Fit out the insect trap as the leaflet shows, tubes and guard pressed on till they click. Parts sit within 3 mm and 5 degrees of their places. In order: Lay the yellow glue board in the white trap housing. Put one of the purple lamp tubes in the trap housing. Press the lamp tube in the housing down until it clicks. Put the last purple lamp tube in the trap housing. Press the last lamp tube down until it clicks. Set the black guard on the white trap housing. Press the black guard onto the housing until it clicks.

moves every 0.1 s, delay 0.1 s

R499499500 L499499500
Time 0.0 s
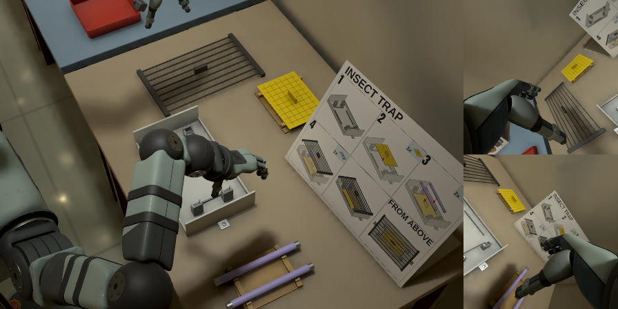C555 R501738406500600501583500556080t513490603i518589604m503590605r489590602e466690328 L465719503500600500417500444080t513510603i518411604m503411605r489410602e376674484

B500502496
L498500500 B500505487
B500511473
B500517460
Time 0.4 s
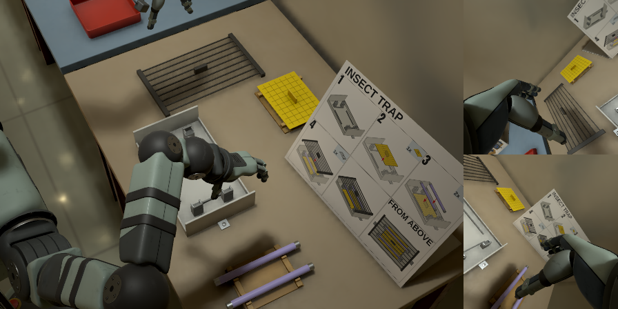C555 R501738404500600501584500554080t513490603i518589604m503590605r489590602e464690327 L467719501500600500416500446080t513510603i518411604m503411605r489410602e377674484

R497499501 B500522448
B500525439
B501529430
B501531425
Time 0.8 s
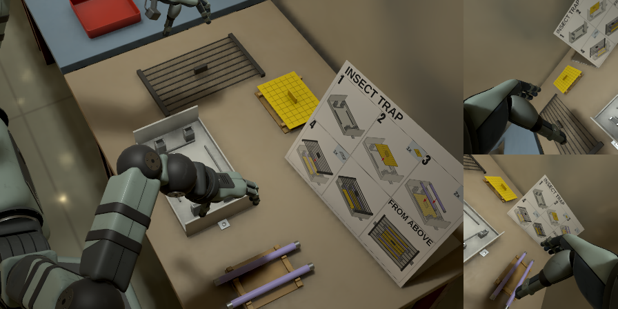C555 R495738391500600501592500540080t513490603i518589604m503590605r489590602e449690322 L477719493500600500408500460080t513510603i518411604m503411605r489410602e385674490

B501532423
B501531424
B501530427
B501529430
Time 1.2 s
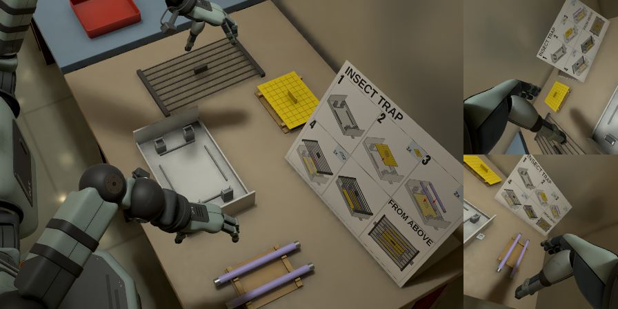C555 R485738375500600501598500519080t513490603i518589604m503590605r489590602e425690317 L490719478500600500402500481080t513510603i518411604m503411605r489410602e400674495

B501526438
B500522447
B500516459
B500511472
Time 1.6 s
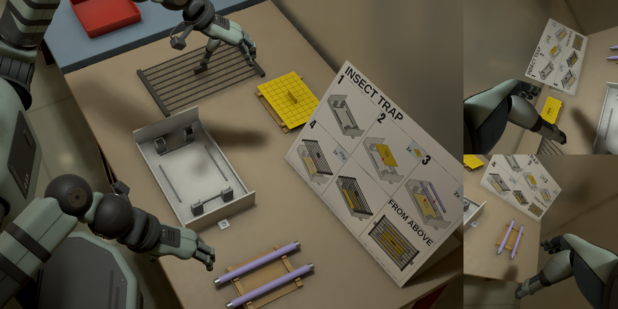C555 R475738364500600501600500501080t513490603i518589604m503590605r489590602e404690318 L498719465500600500400500499080t513510603i518411604m503411605r489410602e413674498

B500506486
hold
hold
L499500501 B500500500
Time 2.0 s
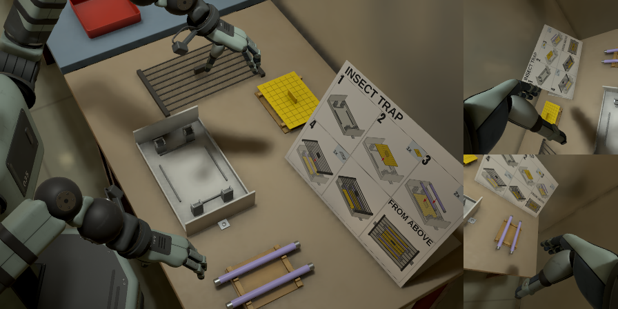C555 R473738362500600501600500497080t513490603i518589604m503590605r489590602e398690319 L500719462500600500400500503080t513510603i518411604m503411605r489410602e416674498

L503506505500499500500t500497501i500503501m500504500r500504500
L509513511500498500500t500493501i500507501m500507500r500507500
L514520517500497500500t500490501i500510501m500510500r500510500
L518524521500496500500t500489500i500511500m500511500r500511500
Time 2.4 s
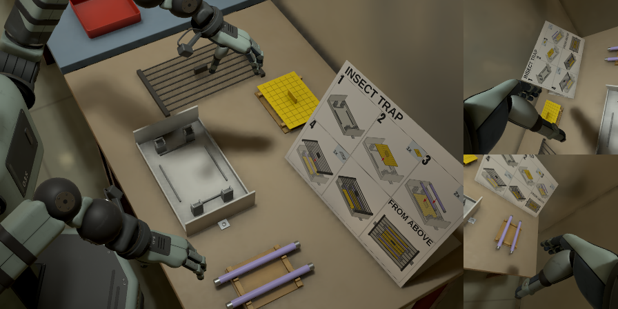C555 R472738362500600501600500497080t513490603i518589604m503590605r489590602e398690319 L502723465500600500400500501077t513506604i518416606m503415605r490415602e418675499

L521529524500495500500t500489500i500510500m500511500r500511500
L523532526500494500500t500489500i500511500m500512500r500511500
L524533527500494499500t500489500i500511500m500512500r500511500
L525534528500494499500t500489500i500511500m500511500r500511500
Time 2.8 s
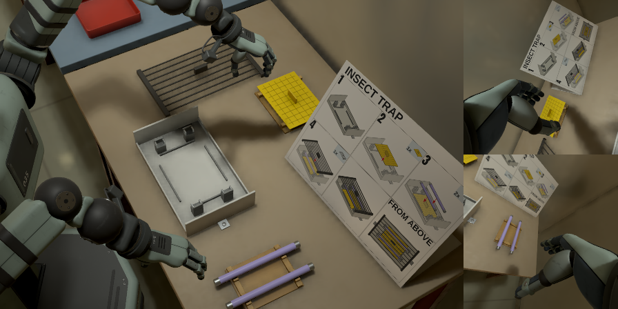C555 R472738362500600501600500497080t513490603i518589604m503590605r489590602e398690319 L512735474499600500400499493051t513493605i518429606m503429605r490428602e424681501

L525534528500494500500t500487499i500505500m500503500r500505500
L526534528500494500500t500501500i500501500m500501500r500501500
L526534528500494499500t500501500i500502500m500502500r500502500
L525534528500494499500t500501500m500501500
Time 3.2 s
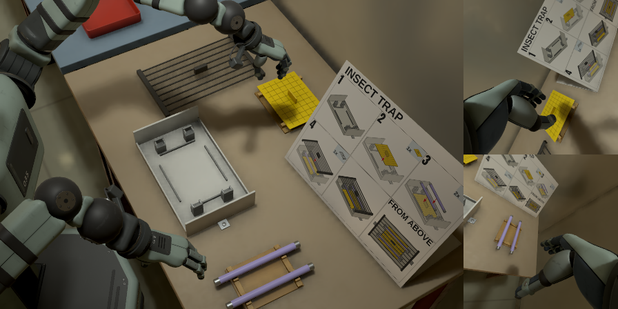C555 R472738362500600501600500497080t513490603i518589604m503590605r489590602e398690319 L524750486500600500401500484035t513484604i518436606m503435605r490435602e433690502

L525534528500494500500t501479495i500512497m500506498
L524533527500495500500t500499500i500501500m500501500
L523532526500495499500t500502500m500501500
L522531524500495499500
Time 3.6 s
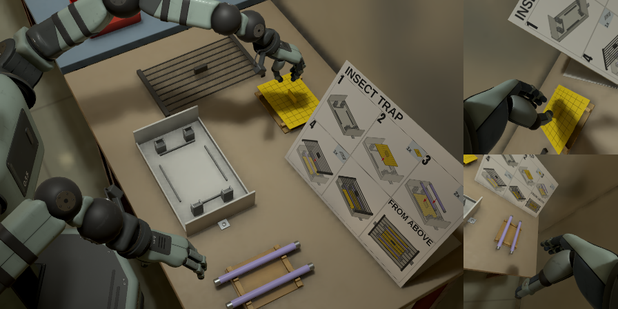C555 R472738362500600501600500497080t513490603i518589604m503590605r489590602e398690319 L535765497499600500403499476023t513476603i518443605m503439605r490438602e442702499

L517528519500496499500t500504501
L512524513500497499500i500499500
L505519508
L501514503
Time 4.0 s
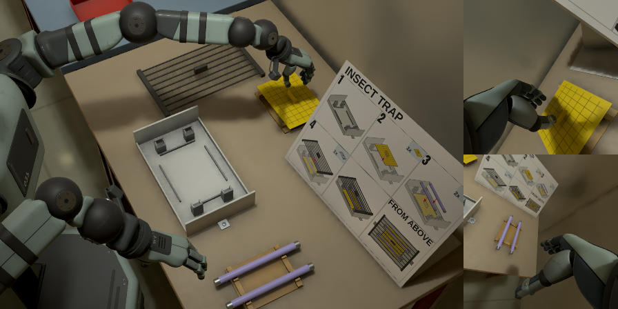C555 R473738362500600501600500497080t513490603i518589604m503590605r489590602e398690319 L543776504500600500404500471032t513483605i518439605m503439605r490438602e448716495

L498507501
L498502500
hold
hold
hold
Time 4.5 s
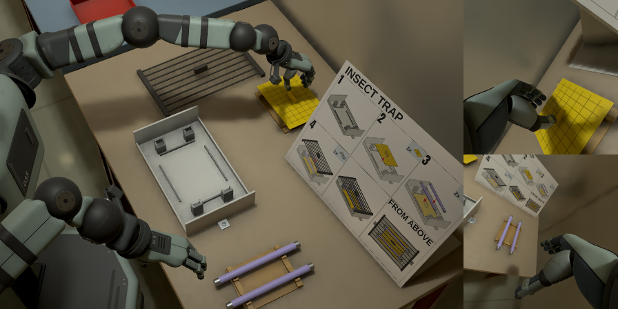C555 R472738362500600501600500497080t513490603i518589604m503590605r489590602e398690319 L543779505500600500404500471032t513483605i518438605m503439605r490438602e449719495

hold
L497499500
L496498500
hold
hold
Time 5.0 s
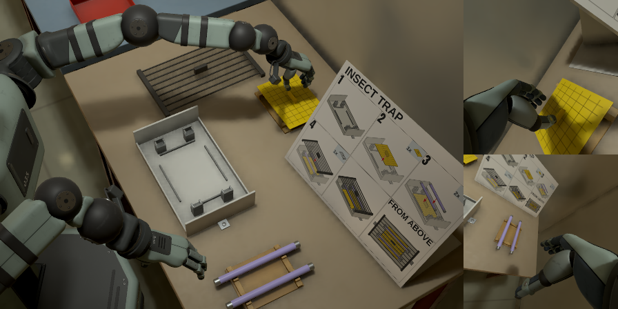C555 R472738362500600501600500497080t513490603i518589604m503590605r489590602e398690319 L543779505500600500404500471032t513483605i518438605m503439605r490438602e449719495

hold
L497508502500499501500t500496500i500504500m500503500r500503500
L496516503t500494500i500505500m500504500r500505500
L496521502500499500500i500505500m500504500r500505500
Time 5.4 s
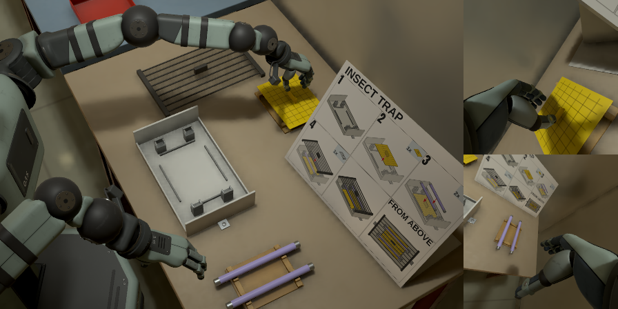C555 R472738362500600501600500497080t513490603i518589604m503590605r489590602e398690319 L542781505499600500405499470029t513481605i518440605m503440605r490439602e449719495

L496521502t500495500i500506500m500504500r500505500
L497518501500499500500t500496500i500506500m500504500r500505500
L498513501t500496500i500506500m500504500r500505500
L498506500t500495500i500506500m500504500r500505500
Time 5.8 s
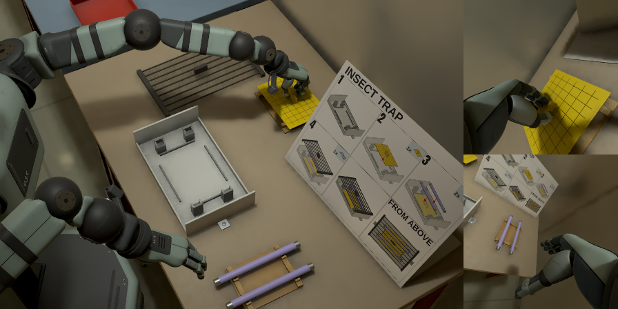C555 R472738362500600501600500497080t513490603i518589604m503590605r489590602e398690319 L542789506499600500405499469017t513475605i518447606m504445605r490445602e449723496

Lt500495500i500506500m500504500r500505500
Lt500495500i500506500m500504500r500505500
L498499500t500495500i500506500m500505500r500505500
Lt500495499i500506499m500505500r500505500
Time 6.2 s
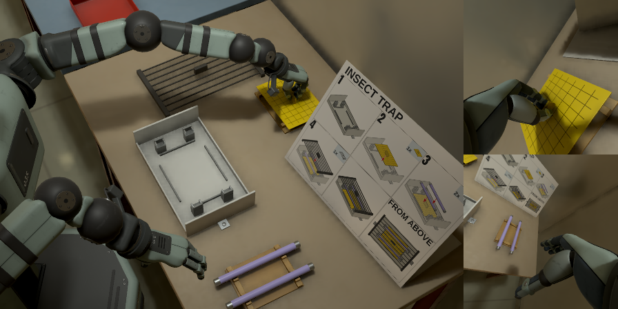C555 R472738362500600501600500497080t513490603i518589604m503590605r489590602e398690319 L542790506499600500405499469006t513470605i518454606m504450605r490451602e450724496

Lt500499500i500502499m500505500r500505500
Lm500505500r500505500
Lm500505500
Lt500494499i500505499m500500499r500505500
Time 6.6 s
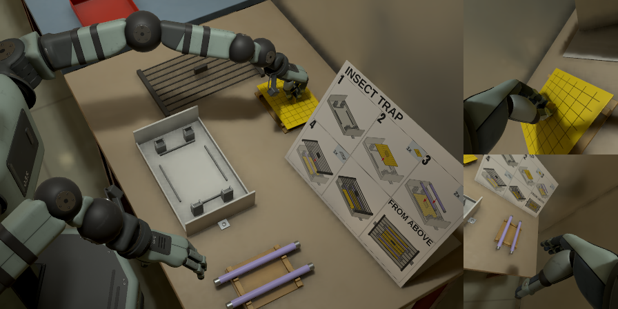C555 R472738362500600501600500497080t513490603i518589604m503590605r489590602e398690319 L542790506499600500405499469002t513470605i518455606m504455605r490457602e450724496

L498498500t500490497i499507498m500499499
L498492500
L498484500t500490497i499507498m500501500r500503499
L498475500
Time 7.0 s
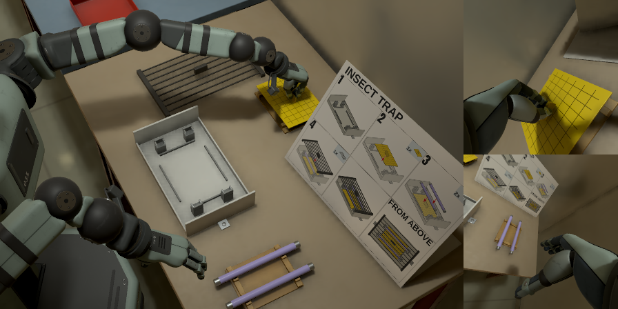C555 R473738362500600501600500497080t513490603i518589604m503590605r489590602e398690319 L542789506499600500405499469001t513469605i517455606m504455604r489459603e449723496

L498470500
L498470500i500508497r501503499
L498475500
L498486500
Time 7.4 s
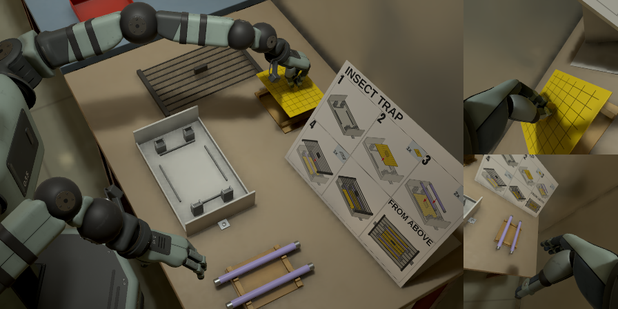C555 R472738362500600501600500497080t513490603i518589604m503590605r489590602e398690319 L542777505500600500405500469000t513469605i518456606m504456605r489460603e448717496

hold
hold
hold
hold
L489499496
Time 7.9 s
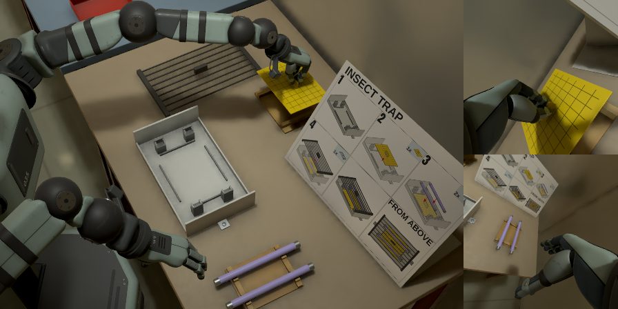C555 R473738362500600501600500497080t513490603i518589604m503590605r489590602e398690319 L542775505499600500405499469000t513469605i519456606m504456605r489460603e448716495

L479499490501500499500e489481520
L470497484
L463497479502500499500
L457497475
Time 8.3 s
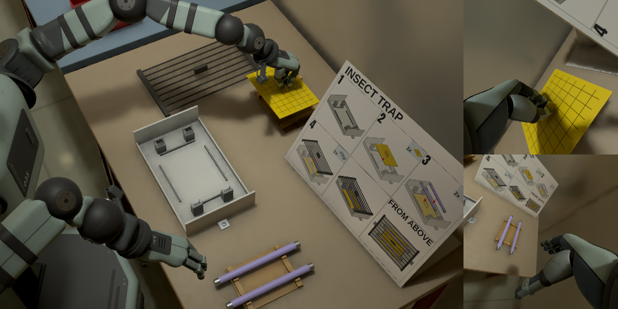C555 R472738362500600501600500497080t513490603i518589604m503590605r489590602e398690319 L533775501501600501405501469000t513469605i519456606m504456605r489460603e444708503

L453498471502501500500
L453499470502501499500
L453499469502500499500
L453498467502500500500
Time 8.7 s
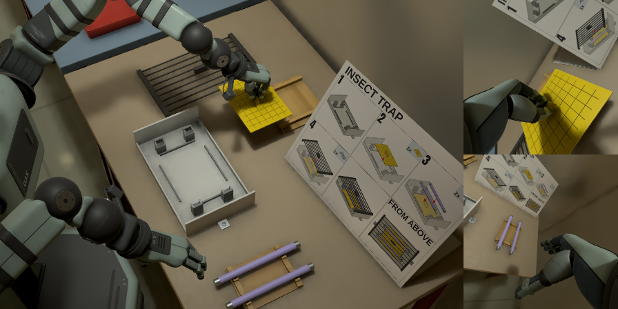C555 R472738362500600501600500497080t513490603i518589604m503590605r489590602e398690319 L514774490503600504405504469000t513469605i519456606m504456605r489460603e435698510

L455498466503501500500e495487491
L457498464503501499500i499506498r501503498e499488485
L458498462503500499500
L462498460503500499500
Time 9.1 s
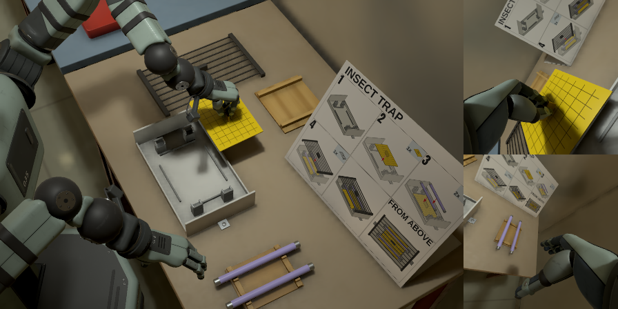C555 R472738362500600501600500497080t513490603i518589604m503590605r489590602e398690319 L495773475505600508405507470000t513469605i519456606m504456605r489461603e432692507

L465498457503500499500e501483455
L468498456502500499500e498482448
L472499458502500499500e494484446
L478506468502500499500e495491452
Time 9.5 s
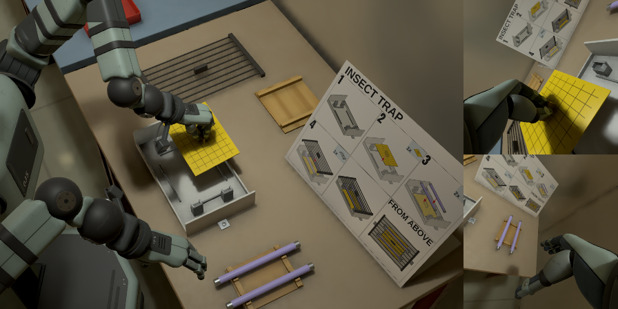C555 R472738362500600501600500497080t513490603i518589604m503590605r489590602e398690319 L481773458507599512405510471000t513469605i518455606m504456605r489461602e432684489

L485514479e500501464
L492517490
L497515498
L499509501
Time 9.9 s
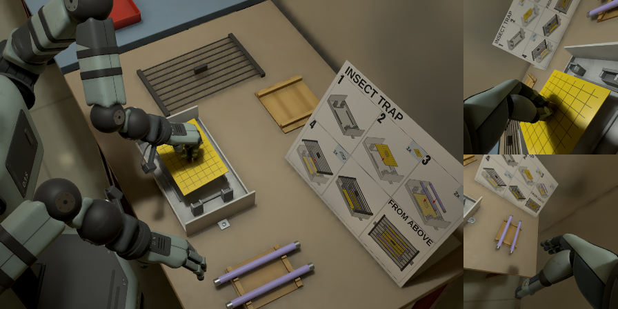C555 R472738362500600501600500497080t513490603i518589604m503590605r489590602e398690319 L475778450507599514405511471000t513469605i518455606m504456605r489461602e431683474

hold
hold
hold
hold
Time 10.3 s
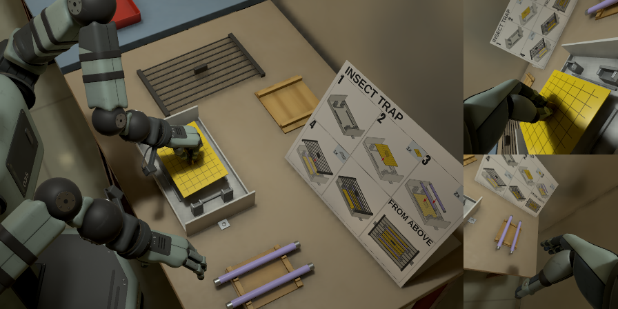C555 R472738362500600501600500497080t513490603i518589604m503590605r489590602e398690319 L475780450507599514405511471000t513469605i518455606m504456605r489461602e432685473

hold
hold
hold
L500499502
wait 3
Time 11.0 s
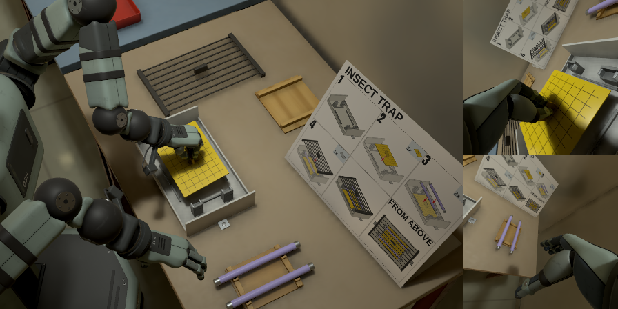C555 R472738362500600501600500497080t513490603i518589604m503590605r489590602e398690319 L475780450507599514405511471000t513469605i518455606m504456605r489461602e432685473

L501505500500501500500
L502510500499501500500
L502513500498502500500
L502513500498502500500
